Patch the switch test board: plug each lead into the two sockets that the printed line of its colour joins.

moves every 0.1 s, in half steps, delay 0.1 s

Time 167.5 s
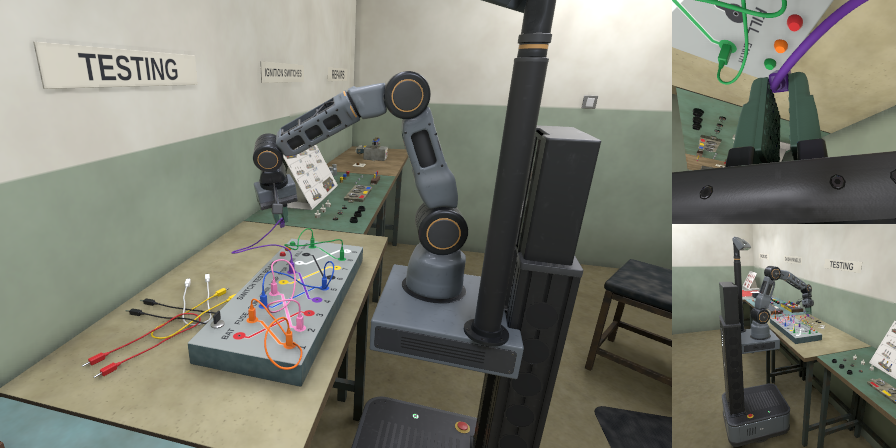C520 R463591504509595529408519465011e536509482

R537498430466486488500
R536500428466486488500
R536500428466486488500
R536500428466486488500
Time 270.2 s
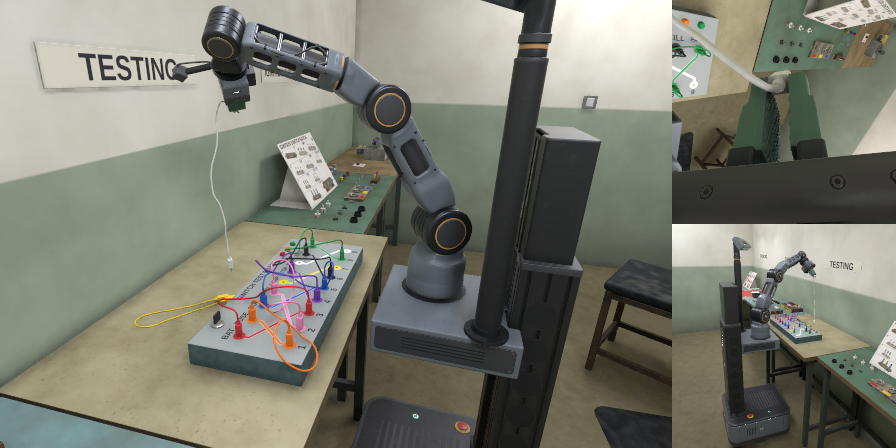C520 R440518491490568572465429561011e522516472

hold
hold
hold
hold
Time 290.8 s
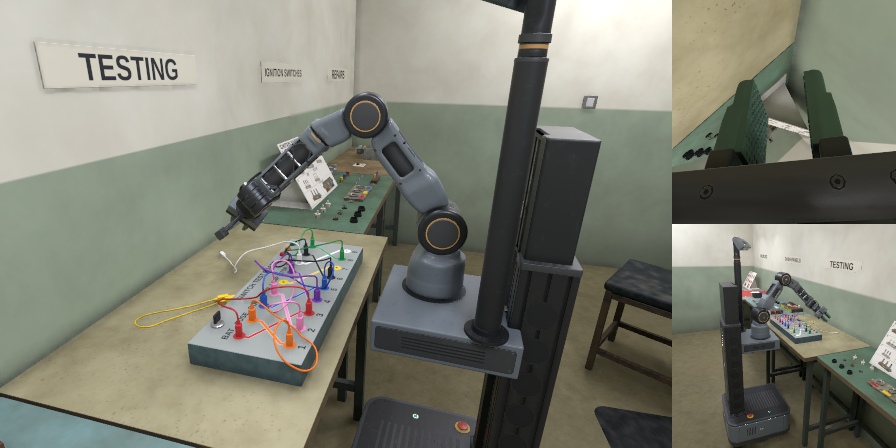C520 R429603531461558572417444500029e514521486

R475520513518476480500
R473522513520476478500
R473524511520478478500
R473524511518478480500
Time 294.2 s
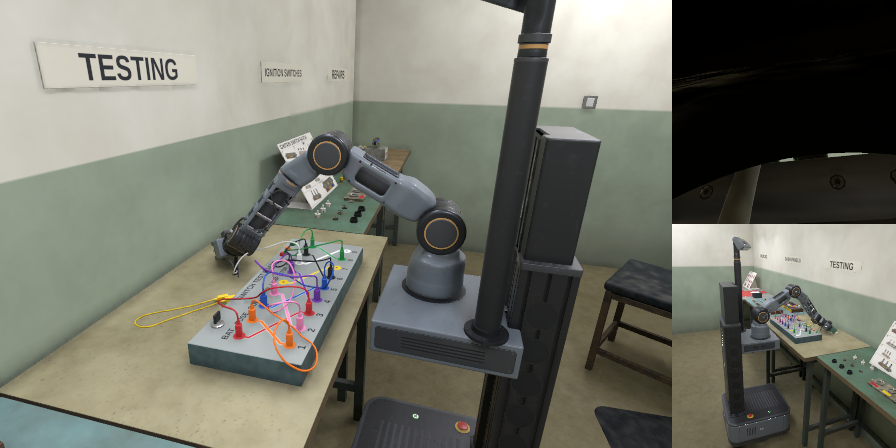C520 R413629538449550570419500441011e497540493

R538426498481508496500
R558426496473514495500
R568438495469514493500
R570450496465514492500
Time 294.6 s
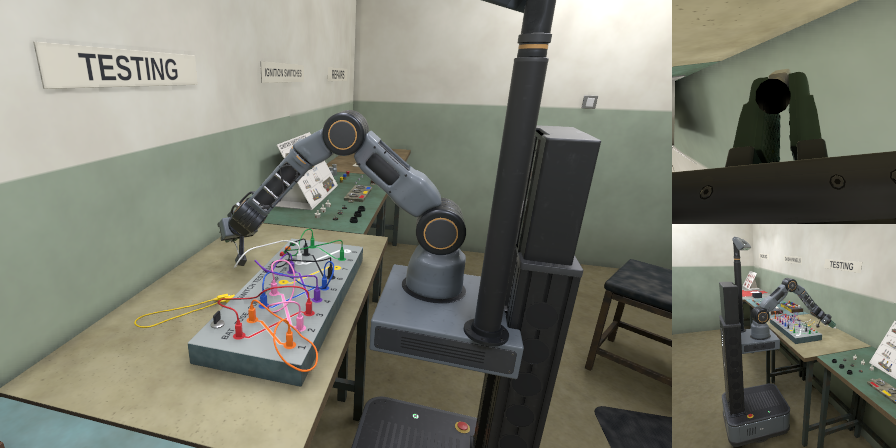C520 R422614537455562565416494447011e510525492

R570460494465516492500
R570468492465516494500
R572472492465516494500
R572474494465514492500
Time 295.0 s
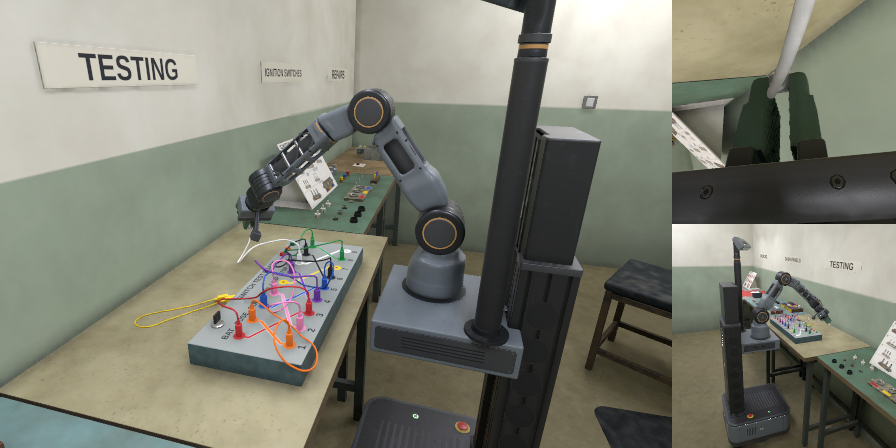C520 R435606536463577553410486458011e520517492

R572476492465514492500
R570476492465514492500
R570478492465514492500
R571480490465516492500
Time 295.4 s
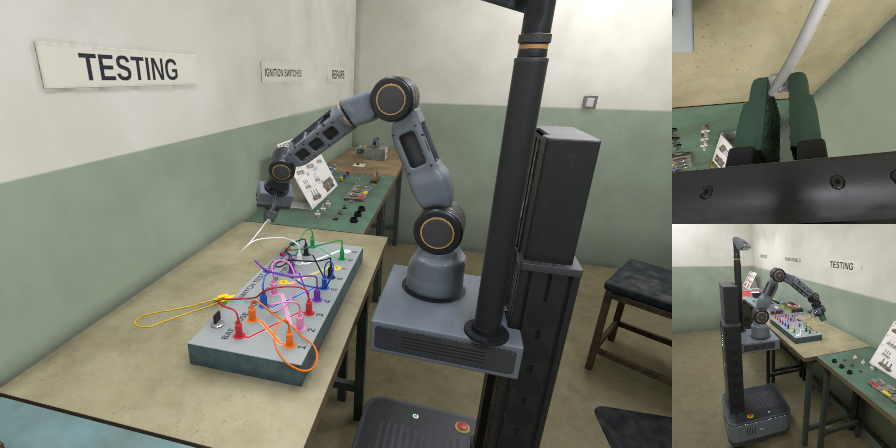C520 R453599535474591532405482474011e535510491

R571482490465516492500
R571486490465514494500
R571488490465514494500
R573490488465514492500
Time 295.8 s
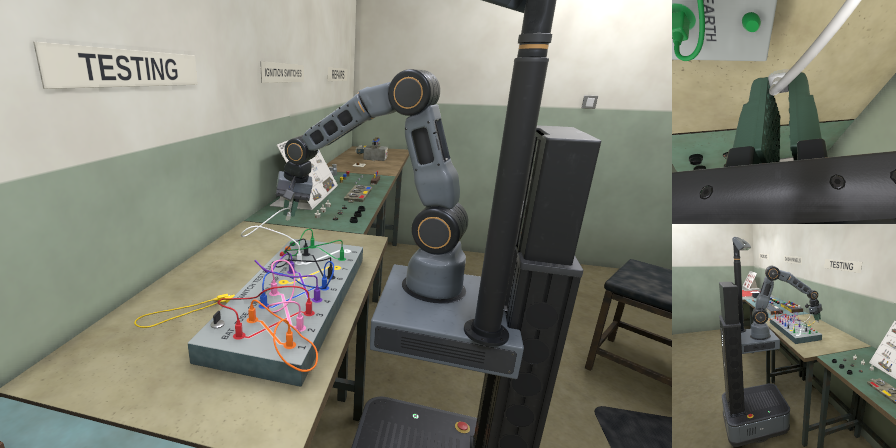C520 R468595533480598510402481490011e545507490

R571492488465514492500
R571496488465514492500
R571500488467514494500
R571506488467516492500
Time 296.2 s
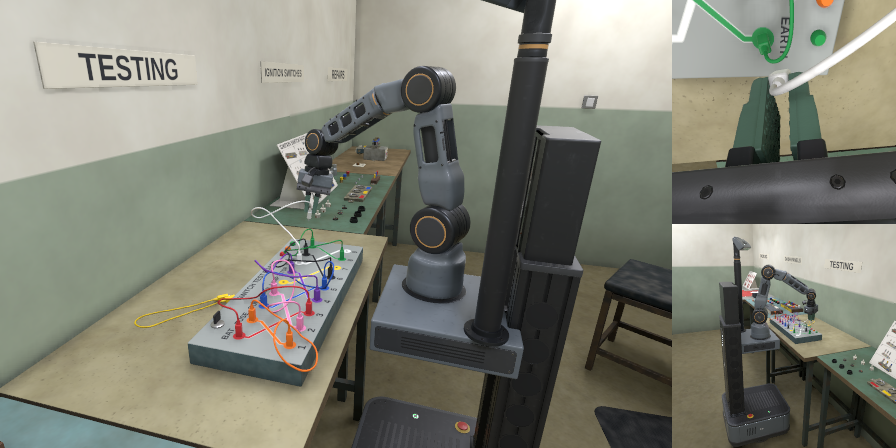C520 R482594531485598490401485503011e550506489

R571518488465516492500
R569534488465514494500
R569554488467514494500
R565568489469512493500
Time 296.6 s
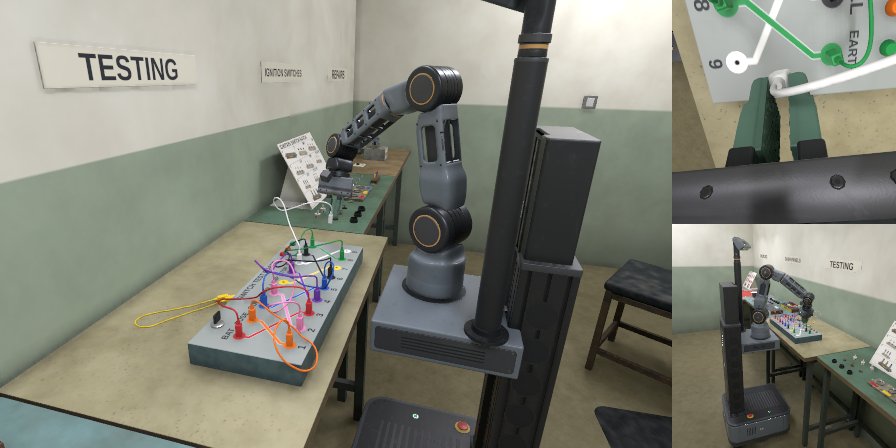C520 R497597528487593466402492517011e552506490

R545566491479508494500
R524552495490504497500
R510528497496502498500
hold
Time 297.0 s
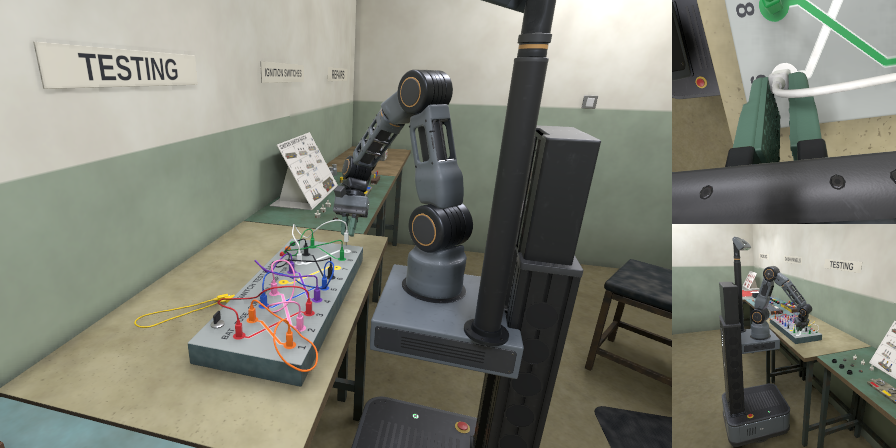C520 R508612526487587452403499525011e548508500

hold
hold
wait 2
R500502502
R499504506
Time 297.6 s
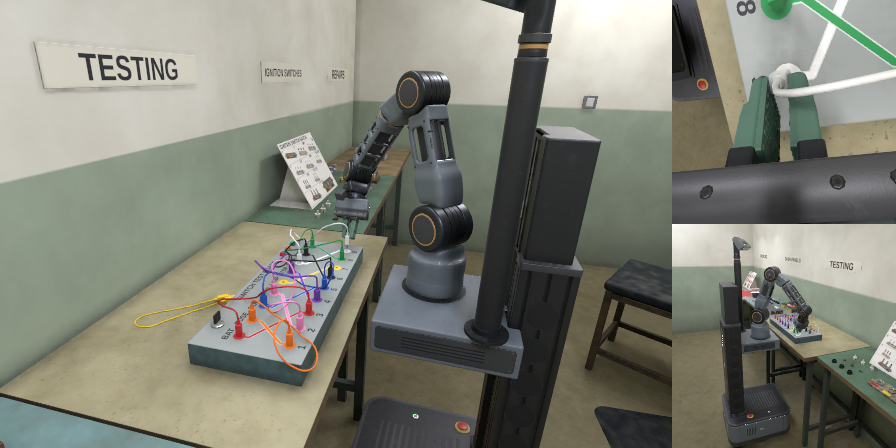C520 R508612526487587452403500525011e548508500

R499508506
R500510502
R500510500
R500512500
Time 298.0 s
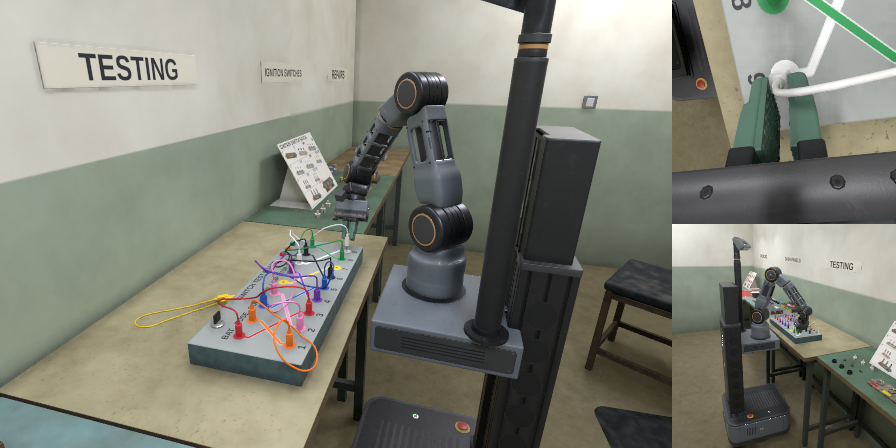C520 R508614527487587452403500525011e547509501

R500512500
R500510500
R500512500500500498500
R500516500
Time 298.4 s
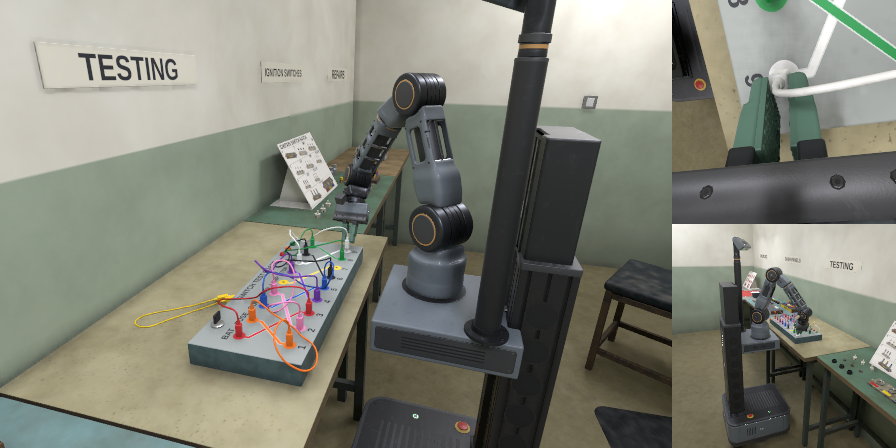C520 R508615527487587452403500525011e546510503

R500516500
R500518500
R500522500
R500524500
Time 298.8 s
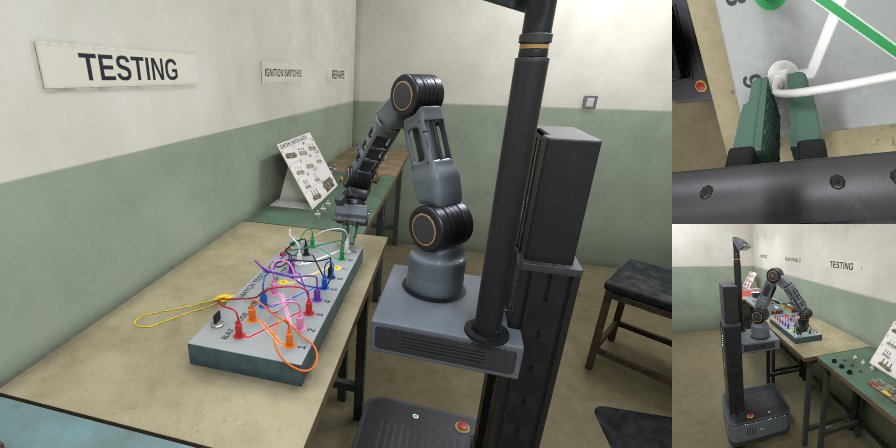C520 R508617527487586450403500525011e545510505

R500522500
R500500500502500500500
hold
hold
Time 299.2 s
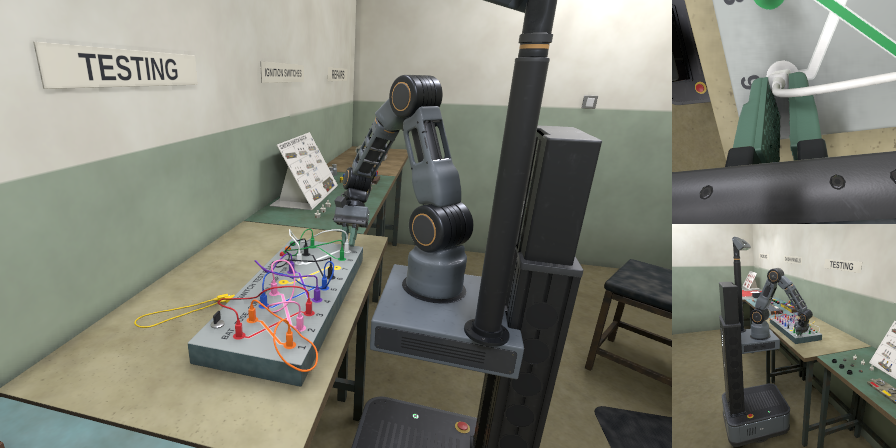C520 R508618527487586450403500525011e545511505

hold
hold
hold
R500500500502500500518
hold
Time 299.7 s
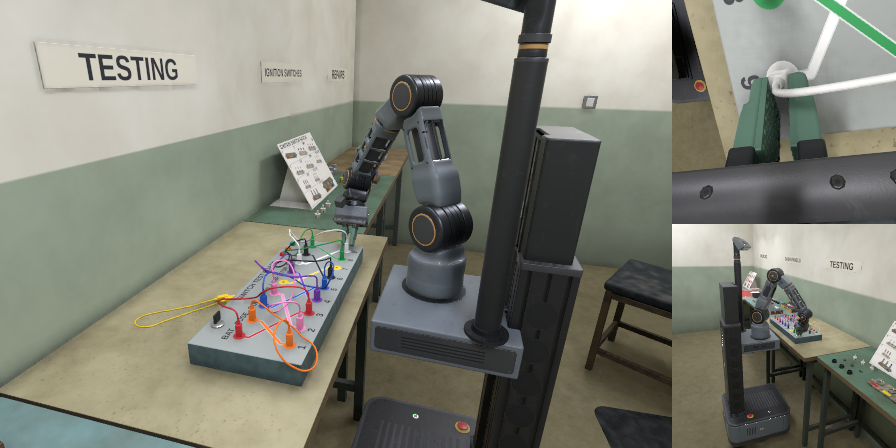C520 R508618527487586451403500525011e545510504

hold
hold
hold
hold
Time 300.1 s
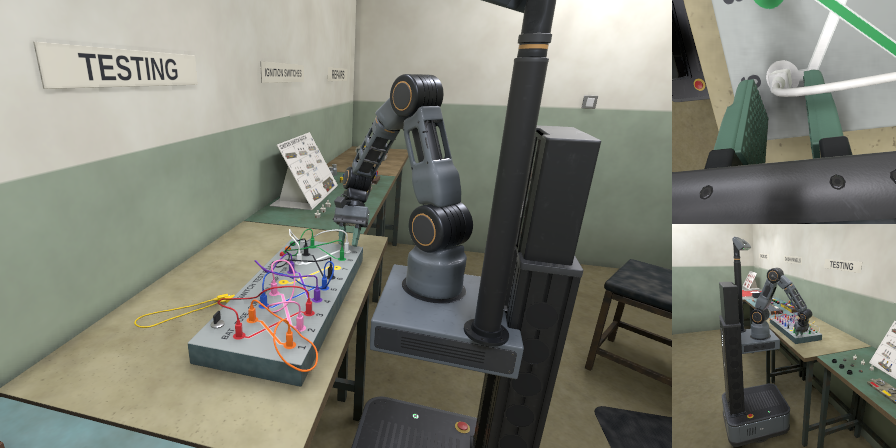C520 R508618527487587452403500525029e545510504

R500484502
R503454508
R499426510500502498500
R490412505501502494500
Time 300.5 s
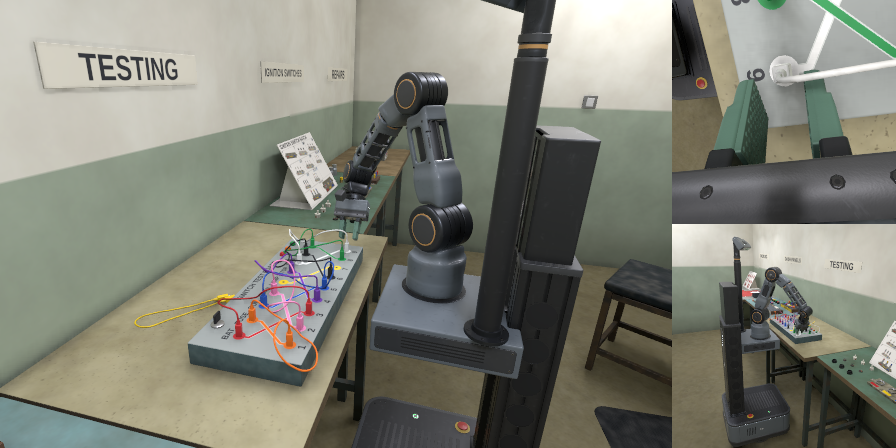C520 R508609528487587452403500526029e549508499

R469422489505504487500
R442454466506510479500
R422482450508514477500
R416494445512516477500
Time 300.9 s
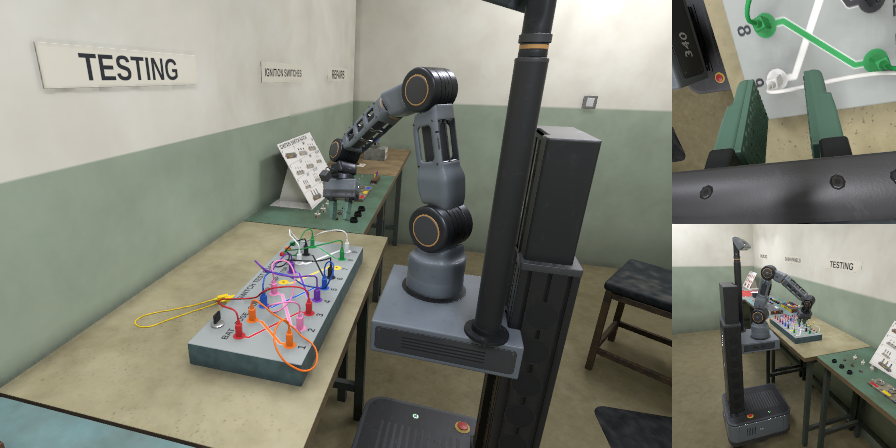C520 R499597524495590456405510531029e550507493

R415498441514516478500
R413502441514518480500
R413502441514518482487
R415504441517518486500
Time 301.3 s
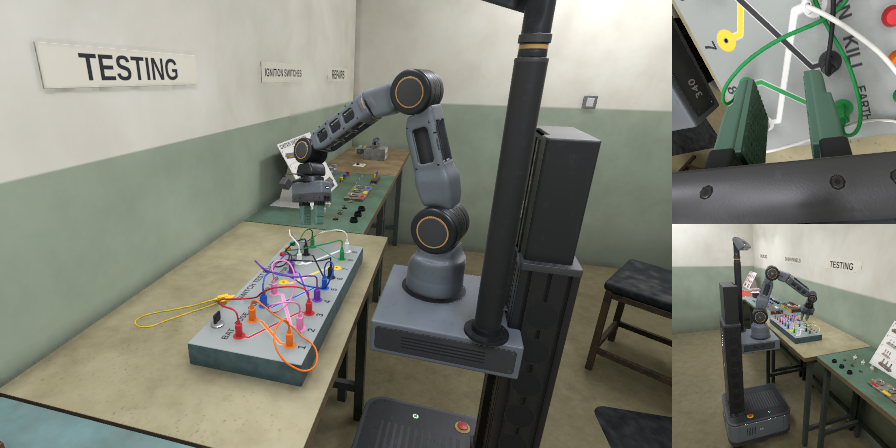C520 R478597509507594467414522546029e540508491

R415504443517520488500
R413504443517520490500
R413506441517520494500
R415506439518522496500
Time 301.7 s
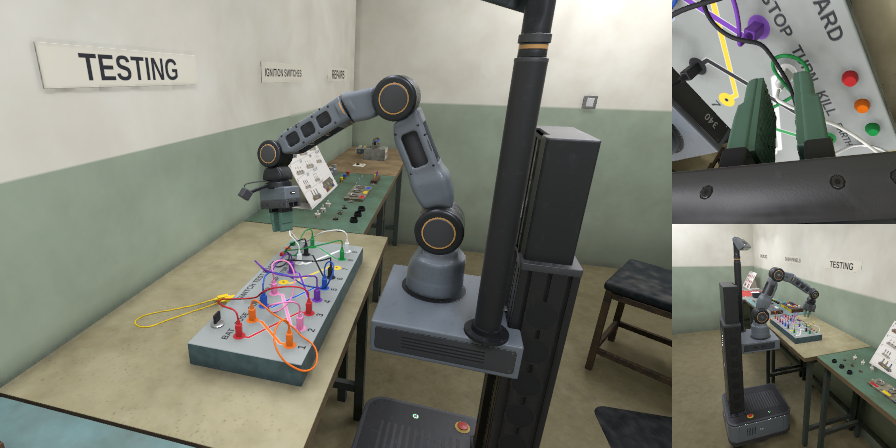C520 R462598498511597477422522559016e532511489

R415506441518522498500
R413508441518522502500
R415516441517522504500
R417528443515522504500
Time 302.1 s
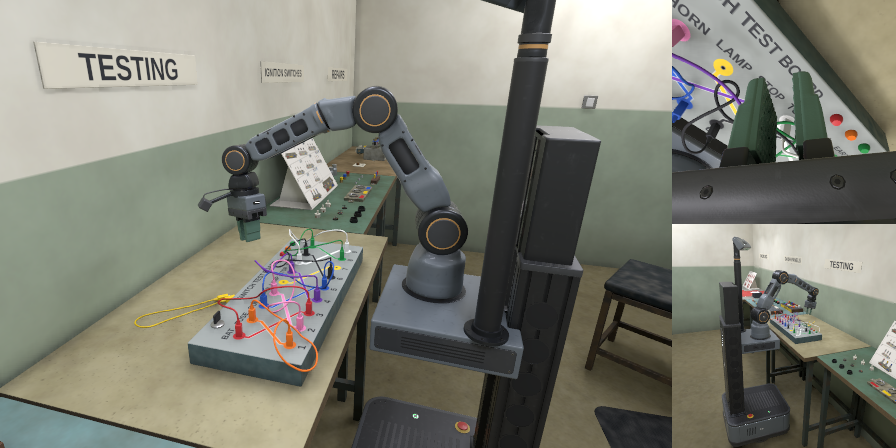C520 R441600483508599491435512575016e516519483

R426548450513520507500
R435568457509518507500
R446584464507514507500
R457592471505512506500
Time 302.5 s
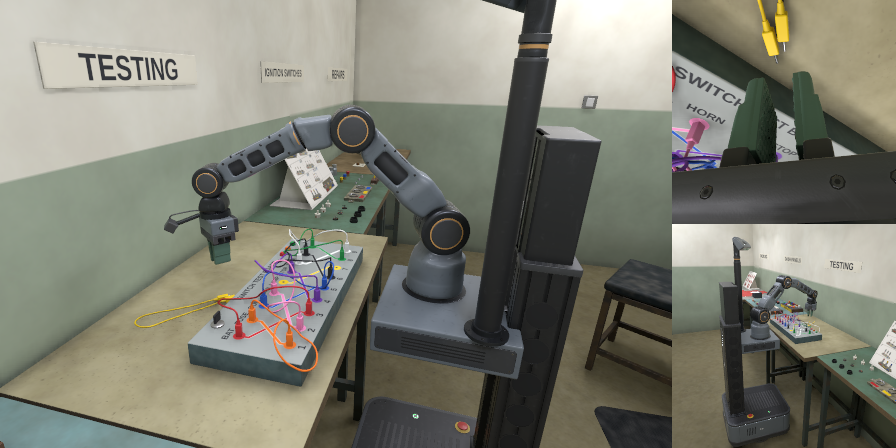C520 R427613473504600498445503584016e503530478

R468586479505508506500
R481570488502504504500
R491546495
R498520500
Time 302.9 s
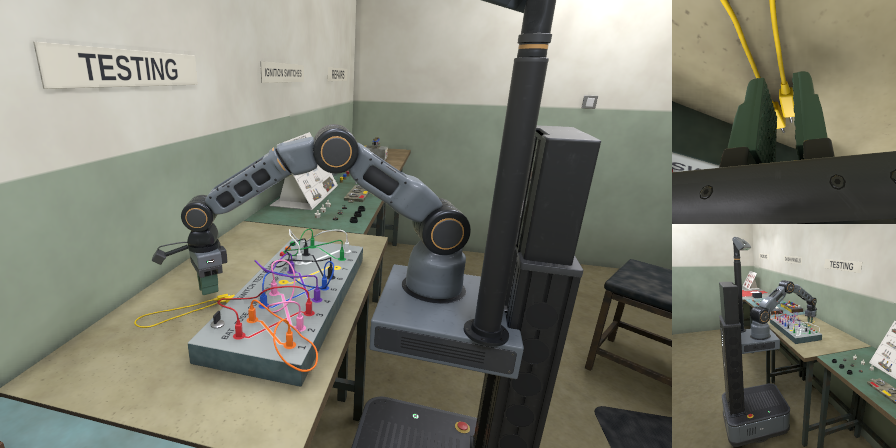C520 R422627470502600500449501586016e497538476

R500506500500500502500
hold
hold
R500502502
R498506502
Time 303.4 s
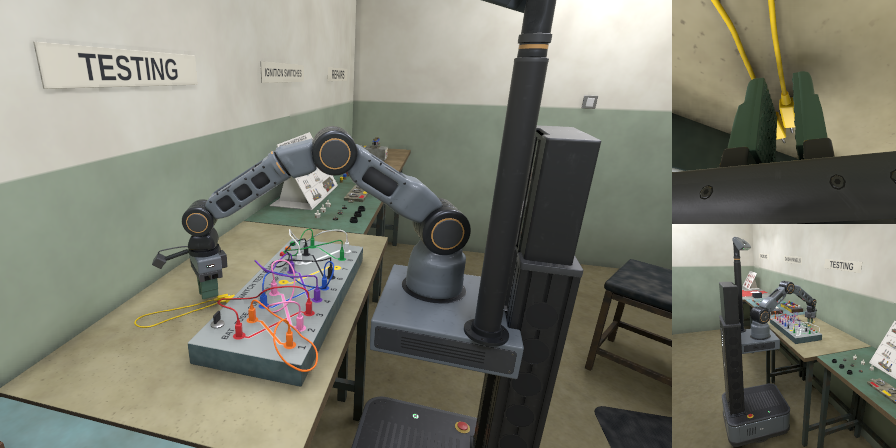C520 R422629470501600500449500586016e497539475

R498510502498500502500
R498510502
R500510502
R500512500
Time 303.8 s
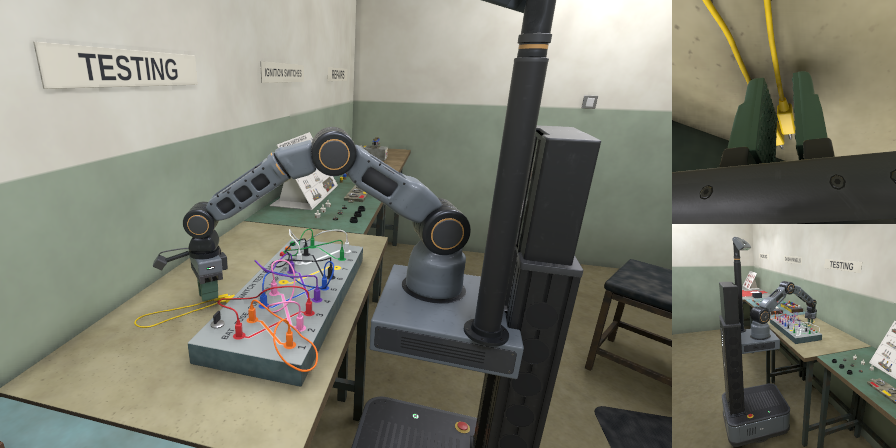C520 R422631470500600500449500586016e496539476

R500512500
R500512500
R500512500
R500510500
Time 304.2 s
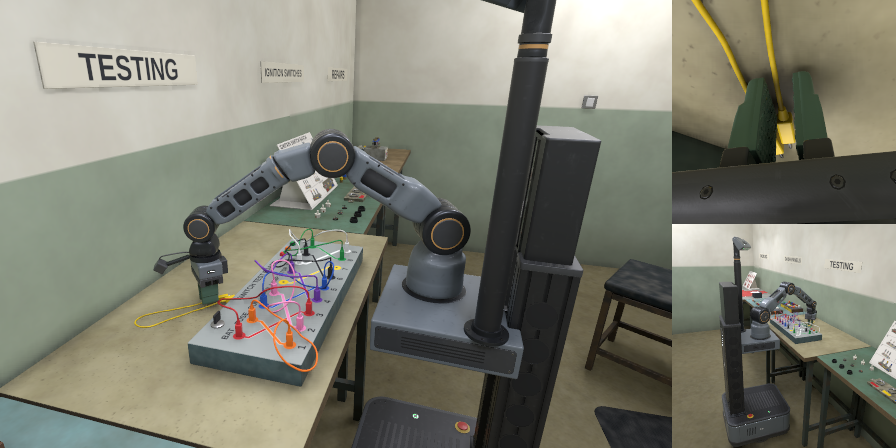C520 R422633470500600500449500586016e496540476

R500510500
R500512500
R500500500
hold
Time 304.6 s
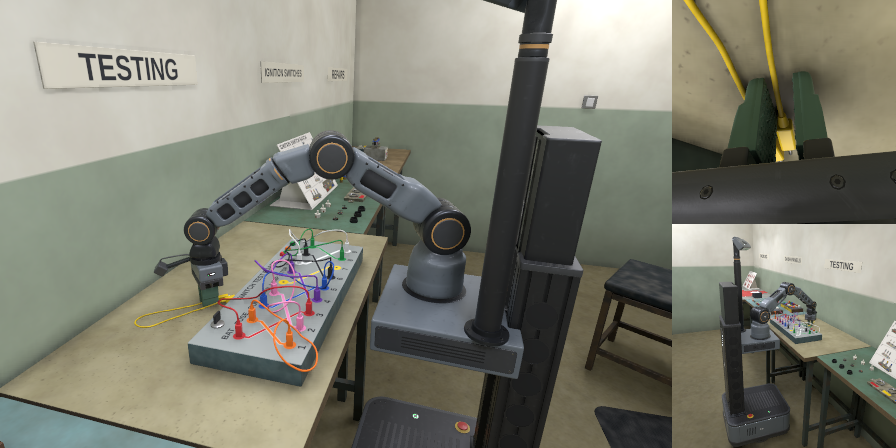C520 R422634470500600500449500586016e495541476

hold
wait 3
R500500500500500500484
hold
hold
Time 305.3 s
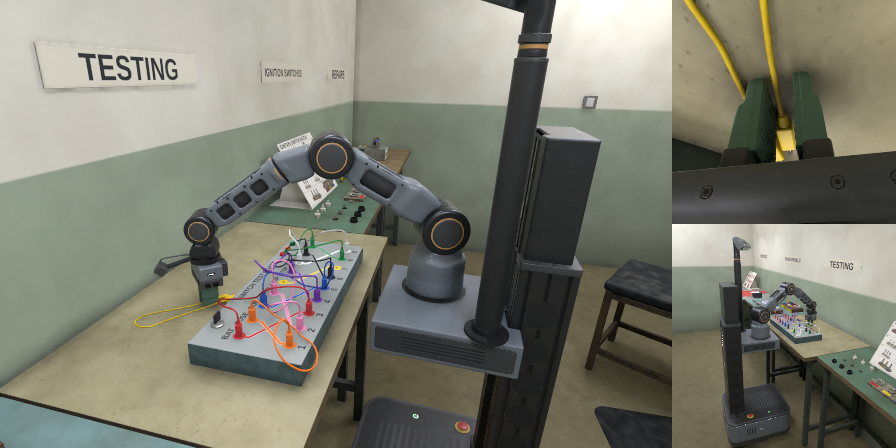C520 R422634470500600500449500586016e495541476

hold
hold
hold
R500488500
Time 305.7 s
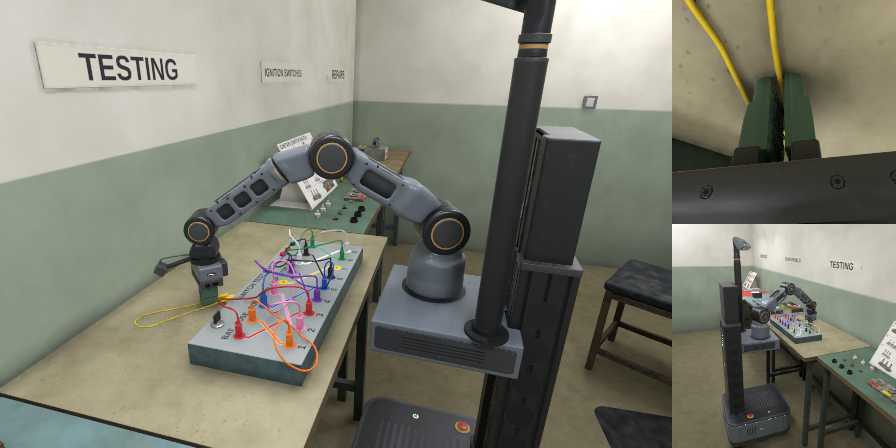C520 R422634470500600500449500586006e495541476

R500458502
R501432512500496500500
R503424532500488500500
R502436554500478500500
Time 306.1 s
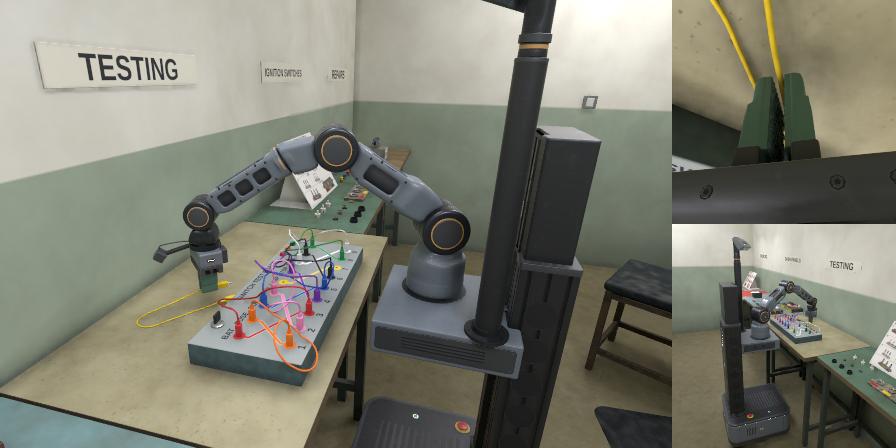C520 R422622473500600500445500584006e499535477

R504468574502470500500
R503500586502466500500
R503518586500464498500
R502522588500462500500
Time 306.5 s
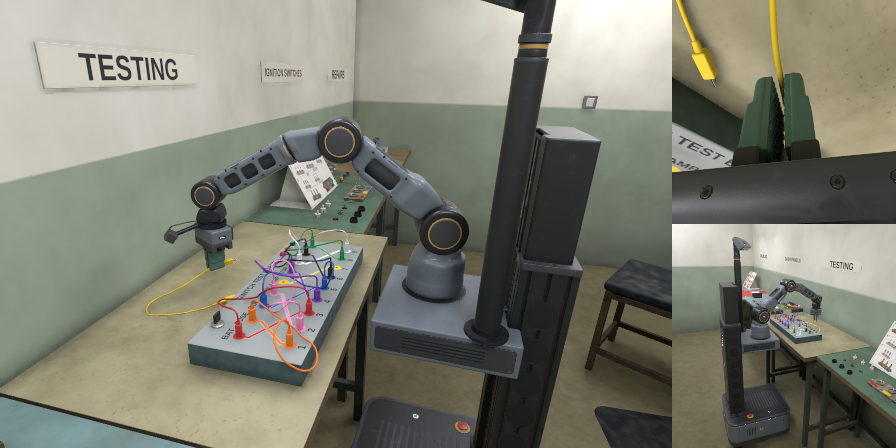C520 R423620491500600500426501567006e500534485

R501524586502464500500
R503526586502464500500
R503530586500462500500
R501530586500462500500
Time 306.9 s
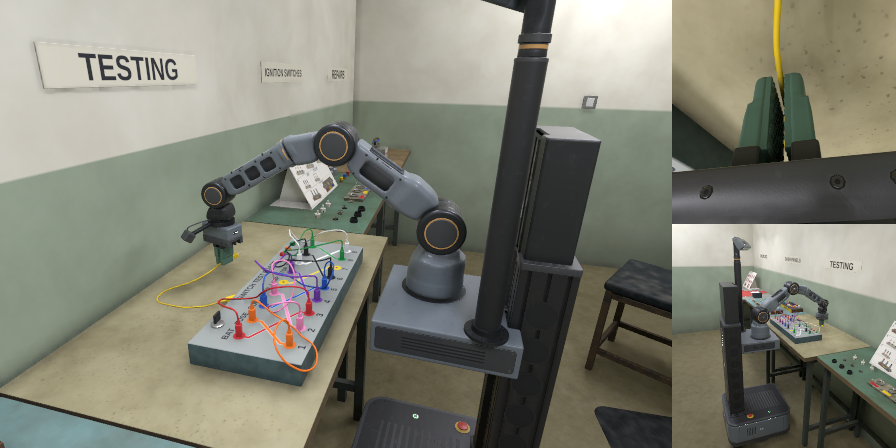C520 R423625510500600500410500544006e498539494

R501534586502464500500
R501534578502466500500
R501530560500474500500
R502524540500482502517
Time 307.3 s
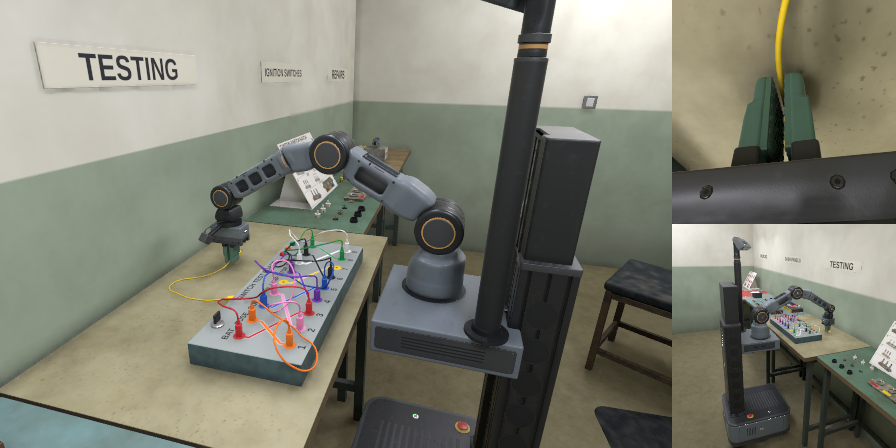C520 R423632527501600500402501521006e496546502

R502512518
R500502504502498500500
hold
hold
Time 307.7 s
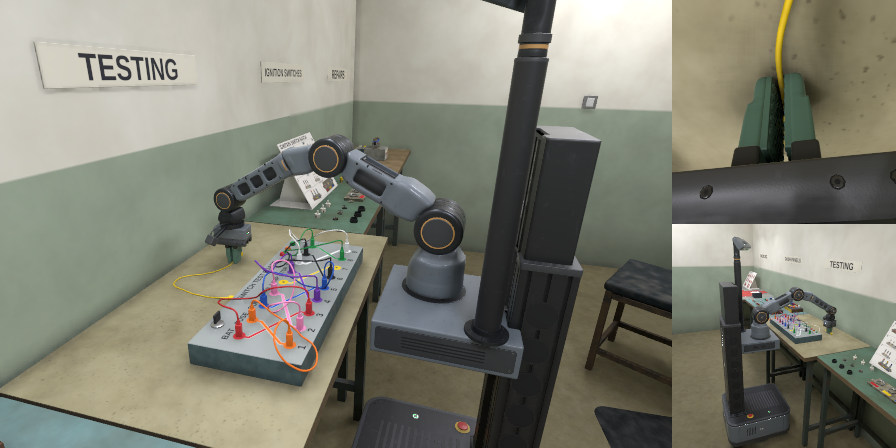C520 R423634529500600500401500517014e496547503

hold
hold
hold
R500498504504500500500
R501494512514500498500
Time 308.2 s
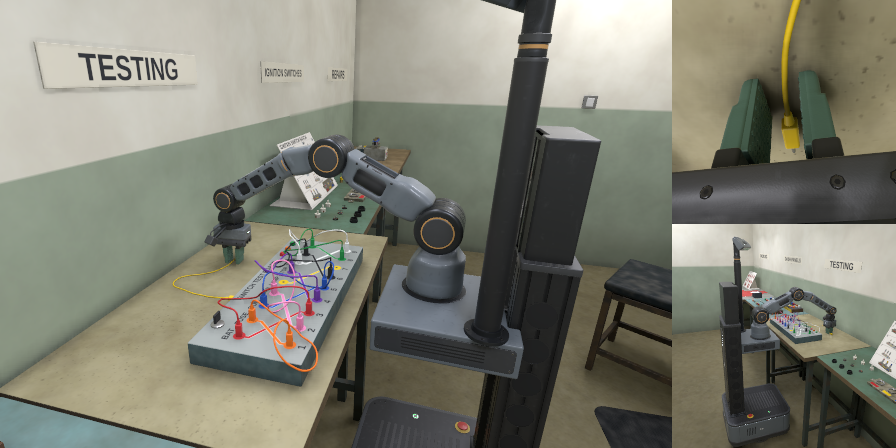C520 R423634529500600501401500517023e496547503

R502492516524500495500
R502492518532500495500
R504494518538500494500
R504494514538502494500
